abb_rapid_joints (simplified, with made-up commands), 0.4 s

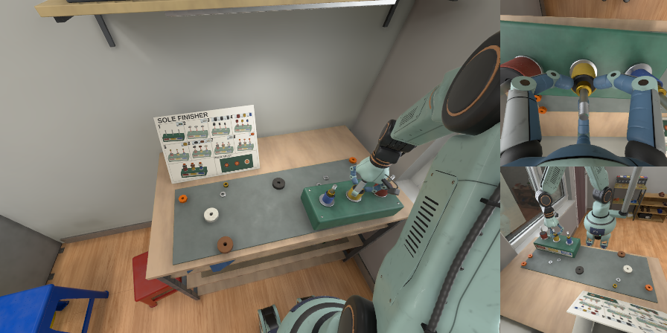R joints 37 24 112 7 39 -104, 350 -275 945, 0 0 -100, 47 88 0, 34, tips 0 -25 132, 21 12 132, -21 12 132. Torso joints 286. Base. Camera 47 194 1534, 63 -13 -76, -21 -98 0
MoveAbsJ [37.2,23.6,111.7,6.7,39.4,-104.4], v10, fine, tool0;
g_MoveTo 33.6;
Set_thumb [0.0,-25.0,132.1];
Set_index [21.5,12.2,132.3];
Set_middle [-21.4,12.3,132.2];
Set_torso [286.4];
Set_base [0.0,0.0,0.0];

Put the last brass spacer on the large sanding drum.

MoveAbsJ [37.5,19.8,110.4,6.1,44.5,-103.9], v100, fine, tool0;
g_MoveTo 34.1;
Set_thumb [0.0,-25.1,132.7];
Set_index [22.0,12.7,132.3];
Set_middle [-22.0,12.5,132.2];
